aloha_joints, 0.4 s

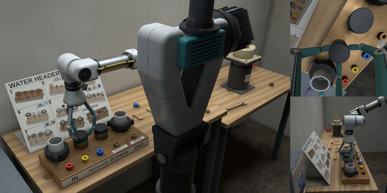R joints 63 16 -88 106 64 -93 -94, 458 72 101, -1 -2 -100, -100 -5 1, 52, tips 0 -30 199, 29 18 199, -28 17 199. Torso joints 497. Base. Camera -442 513 787, 67 -58 -47, -65 -76 1
[1.105, 0.276, -1.538, 1.852, 1.119, -1.621, -1.633, 0.30, 0.000, -0.030, 0.199, 0.029, 0.018, 0.199, -0.028, 0.017, 0.199, 0.497, 0.000, 0.000, 0.000]

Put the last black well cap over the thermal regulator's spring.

[0.962, 0.269, -1.387, 1.857, 1.013, -1.728, -0.653, 0.21, 0.000, -0.017, 0.196, 0.009, 0.006, 0.193, -0.009, 0.006, 0.194, 0.497, 0.000, 0.000, 0.000]
